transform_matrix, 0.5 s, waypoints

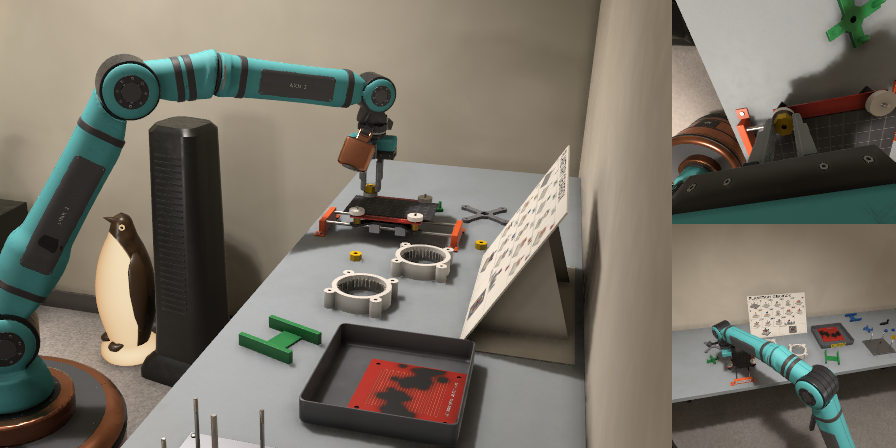R 901 96 90, 0 0 -100, 89 -46 0, 24. Base. Camera 358 -1676 687, 23 91 -35, 97 -24 2
matrix: 0.457 0.890 0.002 0.901 0.890 -0.457 0.000 0.096 0.001 0.002 -1.000 0.090; gripper: 0.024
base: 0.000 0.000 0.000

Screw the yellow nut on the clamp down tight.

matrix: 0.932 0.364 0.001 0.901 0.364 -0.932 -0.002 0.096 0.000 0.002 -1.000 0.089; gripper: 0.018
